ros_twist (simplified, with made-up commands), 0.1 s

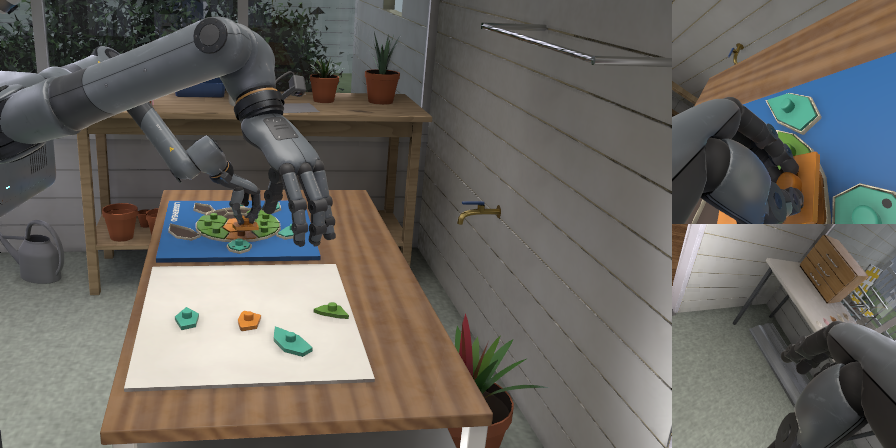R 739 -431 1230, 0 0 -100, 69 -72 0, 96, tips 17 -13 122, 29 106 123, 6 107 125, -18 107 121. L 473 489 878, 1 1 -100, -70 -71 -2, 11, tips 17 -32 123, 25 -60 124, 6 -60 124, -14 -43 57. Base. Camera 871 -1325 1560, -8 93 -35, 99 10 4

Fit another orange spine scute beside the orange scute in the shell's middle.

right_twist: {linear: {x: 0.000, y: 0.000, z: 0.000}, angular: {x: 0.00, y: 0.00, z: 0.00}}
right_gripper: {position: 0.096}
right_thumb: {thumb_x: 0.000, thumb_y: 0.000, thumb_z: 0.000}
right_index: {index_x: 0.000, index_y: 0.000, index_z: 0.000}
right_middle: {middle_x: 0.000, middle_y: 0.000, middle_z: 0.000}
right_ring: {ring_x: 0.000, ring_y: 0.000, ring_z: 0.000}
left_twist: {linear: {x: -0.080, y: 0.219, z: -0.009}, angular: {x: -0.02, y: -0.07, z: 0.30}}
left_gripper: {position: 0.000}
left_thumb: {thumb_x: 0.000, thumb_y: 0.000, thumb_z: 0.000}
left_index: {index_x: 0.000, index_y: 0.000, index_z: 0.000}
left_middle: {middle_x: 0.000, middle_y: 0.000, middle_z: 0.000}
left_ring: {ring_x: 0.000, ring_y: 0.000, ring_z: 0.000}
cmd_vel: {linear: {x: 0.000, y: 0.000}, angular: {z: 0.00}}
